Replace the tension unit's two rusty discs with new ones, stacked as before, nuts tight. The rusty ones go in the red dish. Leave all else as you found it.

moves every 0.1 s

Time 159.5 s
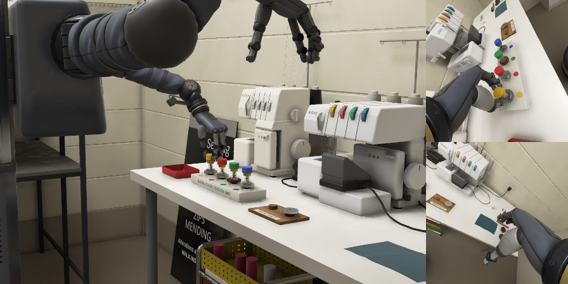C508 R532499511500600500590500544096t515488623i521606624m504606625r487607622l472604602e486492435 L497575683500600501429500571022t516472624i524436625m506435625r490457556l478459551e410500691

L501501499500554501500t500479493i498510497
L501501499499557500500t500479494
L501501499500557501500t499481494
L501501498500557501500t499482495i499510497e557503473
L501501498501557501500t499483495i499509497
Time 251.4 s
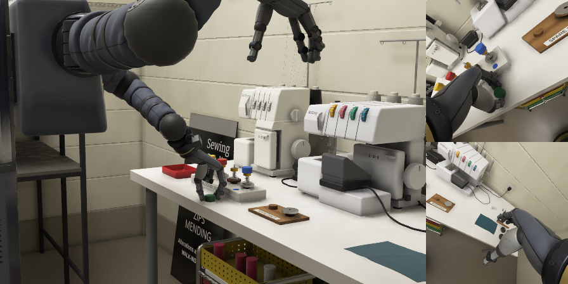C508 R532499511500600500590500543096t515488623i521606624m504606625r487607622l472604602e486491435 L497595630500600500414500449030t515475625i524430625m506431625r490457556l478458551e431521680

Lr500502506l501502505
Lr500501504l501502506
hold
L500499500r500502503l500500502
L500495500r500502503l500500502
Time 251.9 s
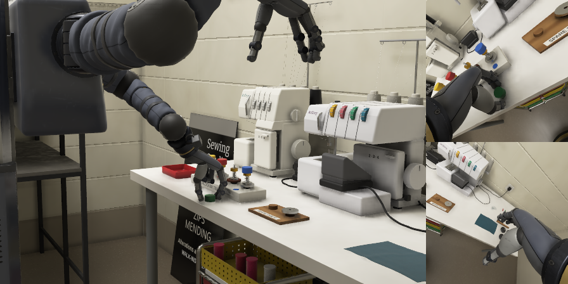C508 R532499511500600500590500544096t515488623i521606624m504606625r487607622l472604602e486491435 L497595630500600500414500449036t515479624i524428625m506428625r490459562l479460557e431521680

L500490500r500501503
L500484500r500500502
L499480500l500501501
L499483500r500499501
L500488500r500499501
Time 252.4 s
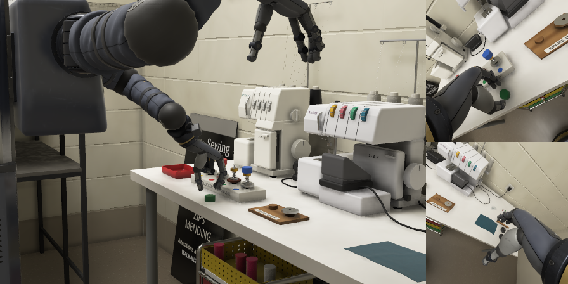C508 R532499511500600500590500544096t515488623i521606624m504606625r487607622l472604602e486491435 L497587630500600500414500449036t515479624i524428625m506428625r490461565l478461560e431517682

hold
hold
L500500500
Lt500501500i499498501m500501500
Lt500509501i498489502m499510494
Lt500521501i495477501m499522477
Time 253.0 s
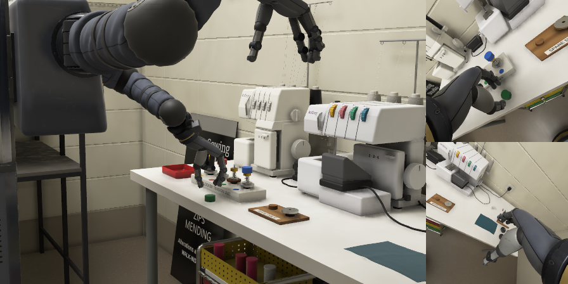C508 R532499511500600500590500544096t515488623i521606624m504606625r487607622l472604602e486491435 L497585630500600500414500449039t515481625i523424626m506431624r490460566l478461560e431517682

Lt501528499i495472498m500526460
Lt501524497i494479496m501515462
hold
Li497496499m501502492
Lm500501495
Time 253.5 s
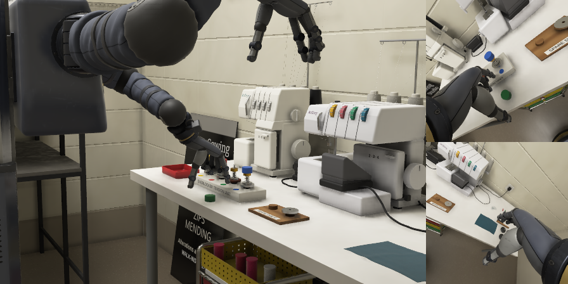C508 R532499511500600500590500544096t515488623i521606624m504606625r487607622l472604602e486491435 L497585630500600500414500449072t515512623i516394623m506456578r490460566l478461560e431517682

hold
Lm500500497
hold
hold
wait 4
L500497500t500492502i500508502e502494501
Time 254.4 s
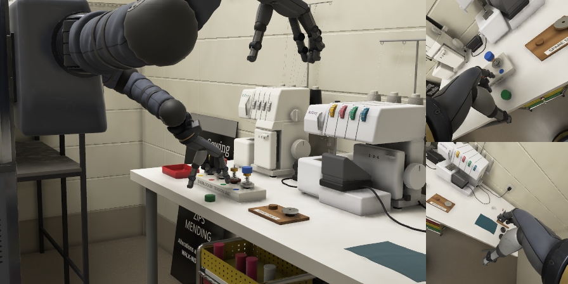C508 R532499511500600500590500544096t515488623i521606624m504606625r487607622l472604602e486491435 L497585630500600500414500449072t515512623i515394624m506457574r490460566l478461560e431517682

L500492501t500484501i500517500
L502485502500501500500t500483497i500516497
L503481505500502500500t500488493i500512491
L508478511500505500500t500489486i501512484
L513479517500509500500t500490486i501511487
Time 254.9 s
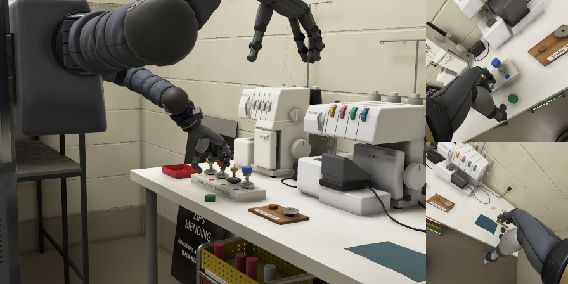C508 R532499511500600500590500544096t515488623i521606624m504606625r487607622l472604602e486491435 L499577632500600500412500453038t516491617i515418615m506457574r490460566l478461560e429511684

L519485525500512500500t501488490i501510492
L522493530500514500500t500494497i500501500
L522497531500515500500t501486496i502510496m500500498r500500498l501500498e488487506
L521499528500514499500t500497499i500504500m500499500r500500501l501500500e492489504
L517501523500511499500t500499499m500500501r500500501e496493502
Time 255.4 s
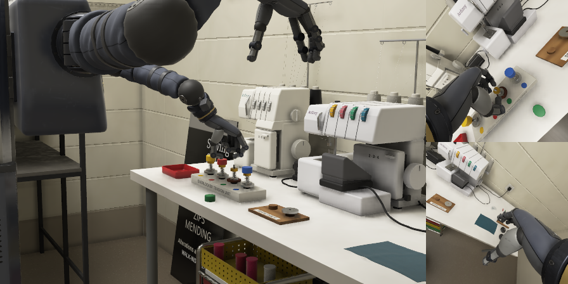C508 R532499511500600500590500544096t515488623i521606624m504606625r487607622l472604602e486491435 L511573648500600500402500478017t517475606i517431607m506456574r490460566l479461559e423503688

L513503519500509500500m500500501l500500501
L509505513500506500500t500500499i500503499
L506506507500503500500t500499500i500500499
L502506503i500499500
L500504501
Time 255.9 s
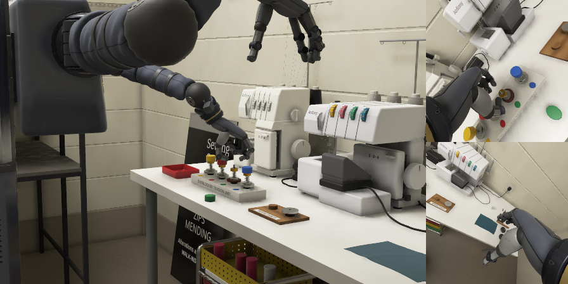C508 R532499511500600500590500544096t515488623i521606624m504606625r487607622l472604602e486491435 L514576653500600500401500486017t516476606i517430608m506456574r490460566l479461560e423503688

hold
L500500500
hold
hold
L500500500500501500500
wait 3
L500502500
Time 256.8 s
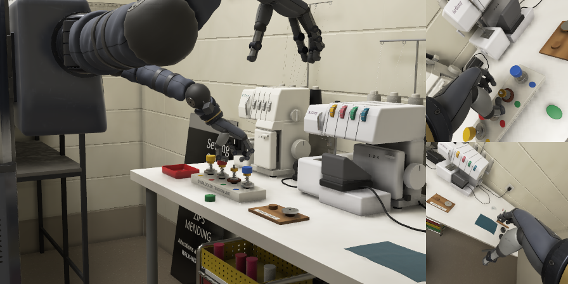C508 R532499511500600500590500544096t515488623i521606624m504606625r487607622l472604602e486491435 L514576653500600500401500486018t516476606i517430608m506456574r490460566l479461560e423503688

L501505500
L501510500
L501513500
L500512500
L500508500
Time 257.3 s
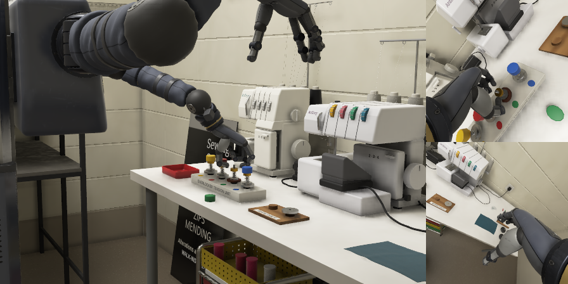C508 R532499511500600500590500544096t515488623i521606624m504606625r487607622l472604602e486491435 L515581653500600500401500486018t516476606i517430608m506456574r490460566l479461560e424506687

L500505500
L500503499
hold
L500500500
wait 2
Lt501495500i500505500
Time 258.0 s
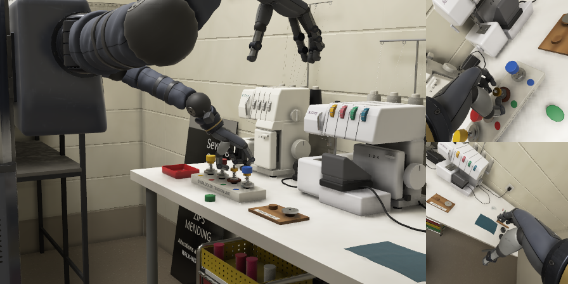C508 R532499511500600500590500544096t515488623i521606624m504606625r487607622l472604602e486491435 L515583653500600500401500486018t516476606i517430608m506456574r490460566l479461560e424507687

hold
Li501505500
Li501505500
Li500505500
Lt500501500i500503500
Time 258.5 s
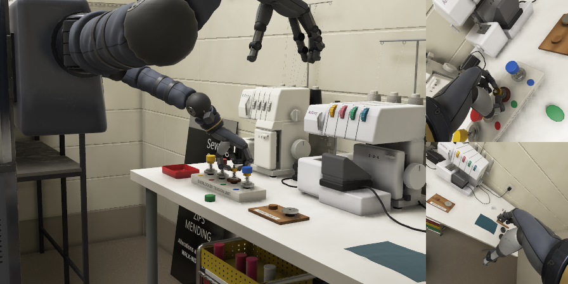C508 R532499511500600500590500544096t515488623i521606624m504606625r487607622l472604602e486491435 L515583653500600500401500486009t517471606i518437608m506457574r490460566l479461560e424507687

Lt500500499i500501498m500500499r500500499l500500499
Lt500498499i500502498m500500497r500500497l500500497
Lm500500497l501500497
Lt500497499i500504499m500500497r500500497
Lt500497499m500500497r500500497l501499497
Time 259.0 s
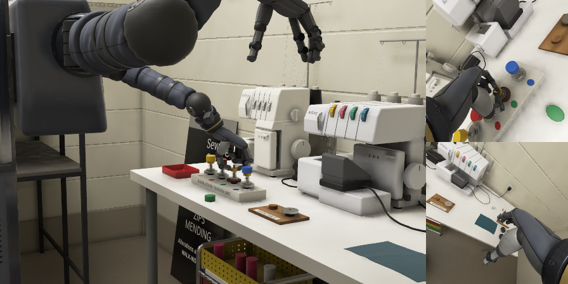C508 R532499511500600500590500544096t515488623i521606624m504606625r487607622l472604602e486491435 L515583653500600500401500486008t518470606i518438608m506456571r490460563l479461557e424507687

Li501505499m500500497r500500497
Lm500500497r500500497l500500498
L500499500i501505498m500500497r500499497l500500498
L500498500m500500497l500499498
L500495500
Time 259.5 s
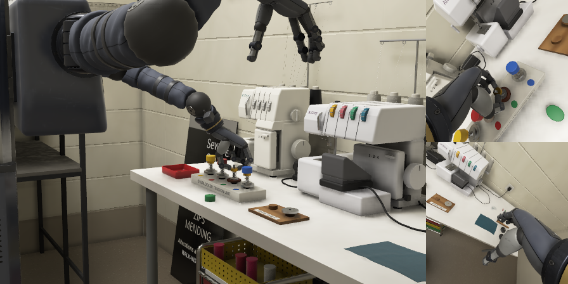C508 R532499511500600500590500544096t515488623i521606624m504606625r487607622l472604602e486491435 L515582653500600500401500486007t518469606i518438608m506456566r491459559l479460553e424507687

L500492500m500499498r499499499l500499499
L500489500
L500486499
L497483498500501500500
L492480496500503500500e492487504
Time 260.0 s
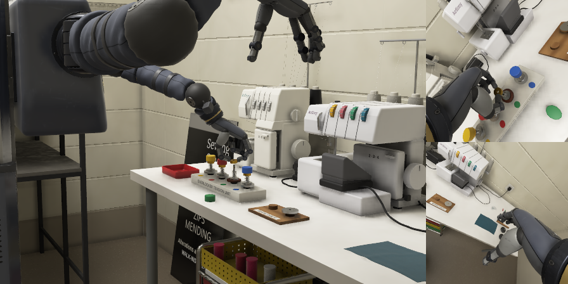C508 R532499511500600500590500544096t515488623i521606624m504606625r487607622l472604602e486491435 L515576653500600500401500487008t518469606i518438608m506455564r490458558l479459552e423504688

L484483492500507500500e487488505
L476490487500511500500e481492506
L468498483500514500500e477496506
L464504480500517500500e476499505
L466516481500516500500e479503504
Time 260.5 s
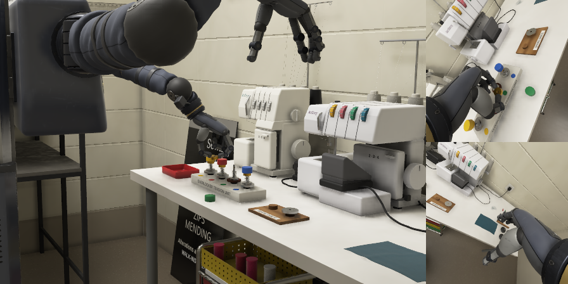C508 R532499511500600500590500544096t515488623i521606624m504606625r487607622l472604602e486491435 L501572645500600501400500509008t518469606i518438608m506455564r490458558l479459552e412500691

L472530485499513501500
L481539490499509501500
L490543494500505500500
L496539497
L499531499
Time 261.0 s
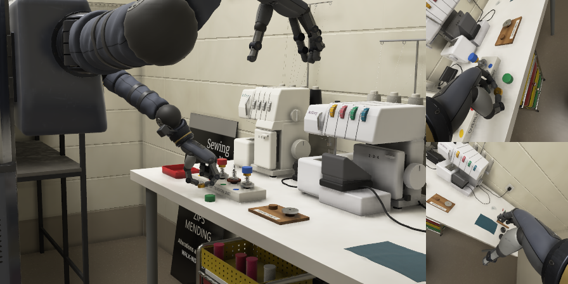C508 R532499511500600500590500544096t515488623i521606624m504606625r487607622l472604602e486491435 L492591640500600500403500523008t518469606i518438608m506455564r490458558l479459552e410509690

L500522500
L500516500
L500510501
L500506501
L500503500
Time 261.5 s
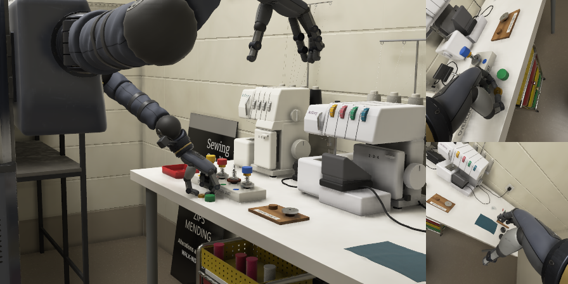C508 R532499511500600500590500544096t515488623i521606624m504606625r487607622l472604602e486491435 L492599640500600500403500523008t518469605i518438608m506455564r490458558l479459552e411513689

L500503500
hold
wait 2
Li501503499
Lt500500499i500501500
Lt500502500i500499500
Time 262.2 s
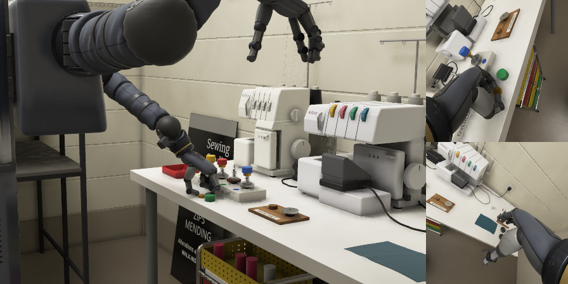C508 R532499511500600500590500543096t515488623i521606624m504606625r487607622l472604602e486491435 L492599640500600500403500523008t518469605i518437608m506455564r490458558l479459552e411514689

Lt500504501i500497500
Lt500505501i500496500
Lt499506501i499492500m500501503r500500502l500500502
Lt499504500m500501505r500502503l500500503
Li498494499m500501507r500503504l500501503
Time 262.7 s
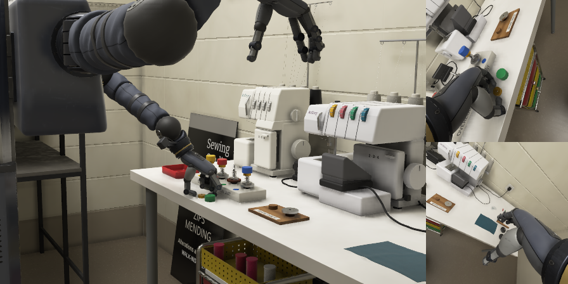C508 R532499511500600500590500544096t515488623i521606624m504606625r487607622l472604602e486491435 L492600640500600500403500523018t517476606i517430608m506456567r490459560l478459554e411514689

Lm500500506r500502503l500500503
Li499498500m500500504l500500502
L500498500i500501500m500500503r500500502l500500502
L500494500i500502501
L500488500r500500502
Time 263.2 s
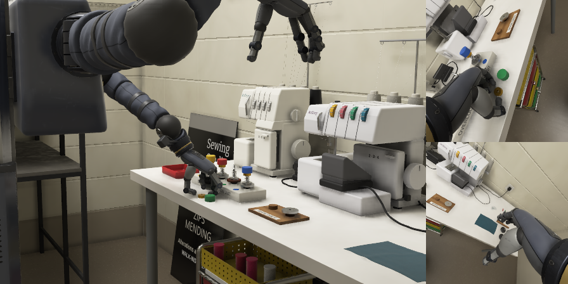C508 R532499511500600500590500544096t515488623i521606624m504606625r487607622l472604602e486491435 L492598640500600500403500523019t517477606i517429608m506457574r490461564l478460558e411513689

L500482500i500502500r500499501l501500501
L501475501r500499501e498483504
L501468501r500499501l500501501
L505463502500498500500r500499501l500501501
L511461506500495500500
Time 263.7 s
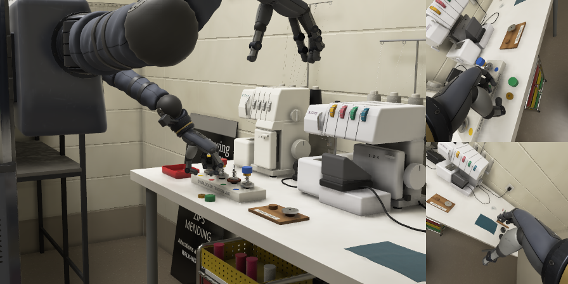C508 R532499511500600500590500544096t515488623i521606624m504606625r487607622l472604602e486491435 L493582641501600500402500521018t517476606i517430608m506457574r490460565l478460559e409505691

L519466511499492500500
L527476515500488501500
L531488517500486501500e520495497
L531496517500486500500e523497495
L528500516500488499500
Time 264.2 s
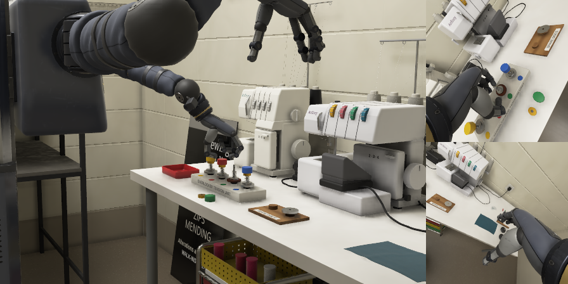C508 R532499511500600500590500544096t515488623i521606624m504606625r487607622l472604602e486491435 L507573649500600500400500500018t517476606i517430608m506457574r490460566l478460559e416501690

L523502513500490500500
L516504509500492500500
L511506505501495499500
L505507503501497500500
L502505502500499500500
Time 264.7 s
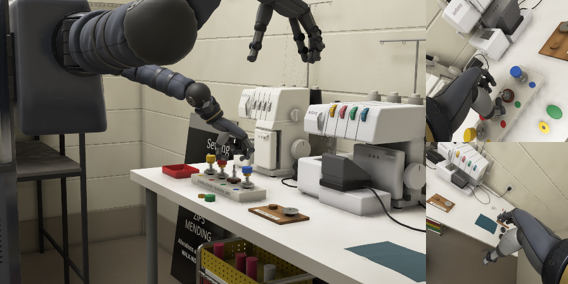C508 R532499511500600500590500543096t515488623i521606624m504606625r487607622l472604602e486491435 L515576653500600500401500487018t517476606i517430608m506457574r490460566l478460559e423503688

hold
hold
L500500500
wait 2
L500504500
L499509500
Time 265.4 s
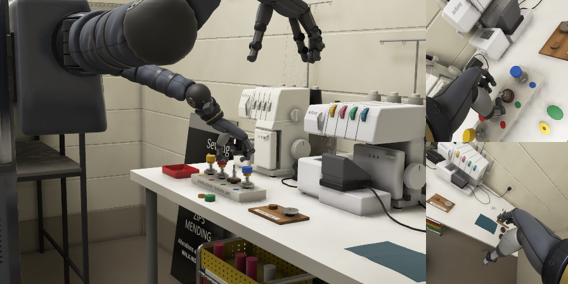C508 R532499511500600500590500544096t515488623i521606624m504606625r487607622l472604602e486491435 L515577654500600500401500488018t517476606i517430608m506457574r490460566l478460559e423503688

L499516500
L500520500
L500519499
L500515499
L500510500
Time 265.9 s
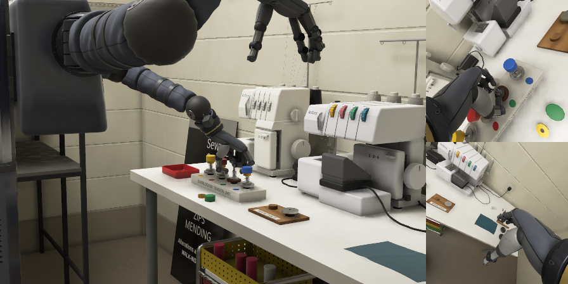C508 R532499511500600500590500544096t515488623i521606624m504606625r487607622l472604602e486491435 L515586653500600500401500488018t517476606i517430608m506457574r490460566l478460559e424508687

L500505500
hold
L500500500
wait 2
Lt501496500i501505500
hold
Li501505500
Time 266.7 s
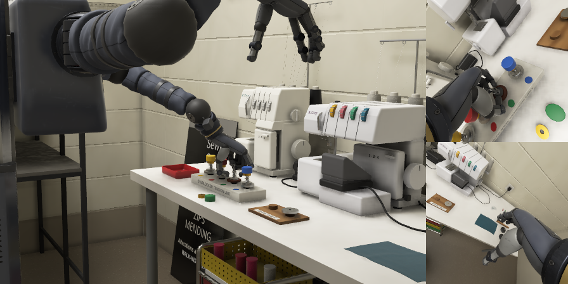C508 R532499511500600500590500544096t515488623i521606624m504606625r487607622l472604602e486491435 L515587653500600500401500488014t517474606i518434608m506457574r490460566l478460559e424509686

Lt500497500i500505500
Li500505500
Lt500498500i500505500
Lt500497500i501505500
Lt500496500i501505500
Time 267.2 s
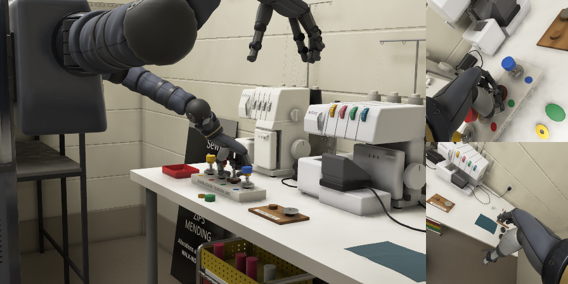C508 R532499511500600500590500544096t515488623i521606624m504606625r487607622l472604602e486491435 L515587653500600500401500488006t517470606i518441608m506457574r490460566l478460559e424509686

Lt500496500i501505500
Lt501500500i500501499
Lt500498499i500503498m500500498r500500499l501500499
Lt500497498i500503497m500500497r500500497l501500497
Lt500496498i501504498m500500497
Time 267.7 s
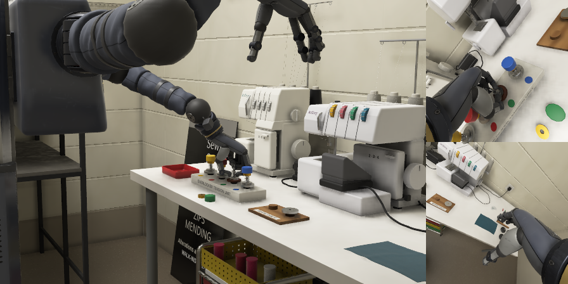C508 R532499511500600500590500544096t515488623i521606624m504606625r487607622l472604602e486491435 L515587653500600500401500488003t518467606i518443608m506457573r490460564l479460558e424509686

Li501505498m500500497r500500497
Lm500500497r500500497l500500498
Lm500500497l500500498
Lt500498499m500500497r500500497l500499498
L500499500
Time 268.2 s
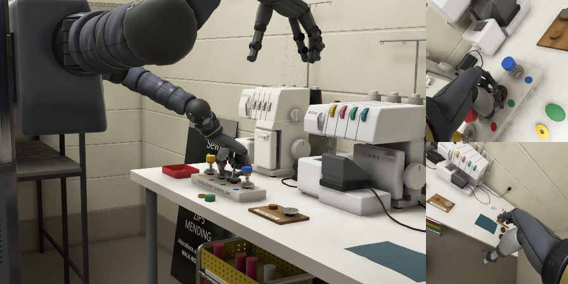C508 R532499511500600500590500544096t515488623i521606624m504606625r487607622l472604602e486491435 L515587653500600500401500488002t518467606i519442608m506457568r490460560l479460554e424509686

L500497500m500500497r500499498l500499498
L500494500
L500490500
L500486500m500499499r500499499e499491502
L500484500e499490502
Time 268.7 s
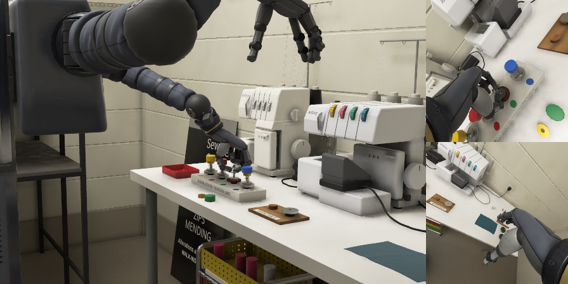C508 R532499511500600500590500544096t515488623i521606624m504606625r487607622l472604602e486491435 L515584653500600500401500488002t518467606i519442608m507457565r490459558l478459553e424507687

L500483500e499489502
L500482500
L497481500500501500500
L491480499500503500500
L481483497500507500500
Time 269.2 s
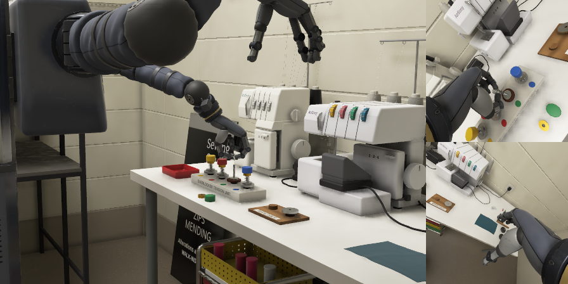C508 R532499511500600500590500544096t515488623i521606624m504606625r487607622l472604602e486491435 L513573653500600500401500490003t518467606i519442608m506456564r490458558l478459552e421501688

L471490496500511500500
L462498496500514500500
L456504495500516501500
L458514495500515501500
L466528495499512500500e477505501
